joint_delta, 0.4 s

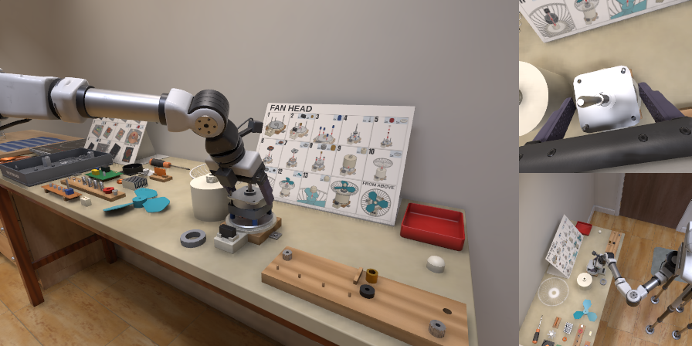R joints -60 91 98 115 120 67 -63, 796 24 892, 50 1 -86, 1 -100 0, 94. Torso joints 653. Base. Camera 314 -320 1140, 79 52 -32, 54 -84 -3

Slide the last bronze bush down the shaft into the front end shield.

R487512487527489512492500 B500500500
